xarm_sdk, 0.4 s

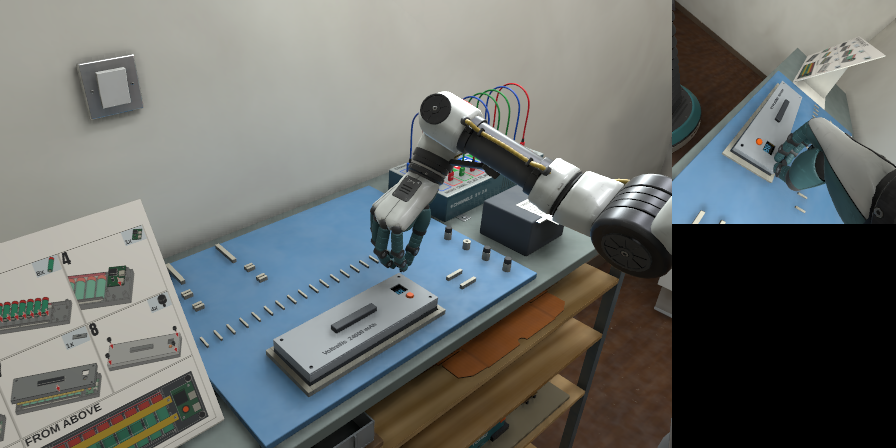R 517 -360 77, 0 0 -100, 34 94 0, 2, tips 15 38 124, 21 52 125, 3 57 126, -13 49 122, -27 51 110. Base. Camera 220 334 595, 45 -73 -51, -86 -51 -1
arm.set_servo_cartesian([516.9, -360.3, 77.2, -179.9, 0.0, 160.2])
arm.set_gripper_position(18)
arm.move_thumb(15.5, 37.5, 123.8)
arm.move_index(21.2, 51.9, 124.7)
arm.move_middle(3.2, 57.4, 125.7)
arm.move_ring(-13.0, 48.9, 121.5)
arm.move_little(-27.2, 50.6, 109.5)
base.move(0.0, 0.0, 0.0)

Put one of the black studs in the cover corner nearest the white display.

arm.set_servo_cartesian([515.9, -361.3, 65.2, -179.5, -0.2, 159.7])
arm.set_gripper_position(0)
arm.move_thumb(13.9, 45.2, 121.1)
arm.move_index(21.0, 50.8, 124.3)
arm.move_middle(4.0, 50.6, 122.7)
arm.move_ring(-13.0, 48.9, 121.6)
arm.move_little(-27.1, 50.6, 109.5)
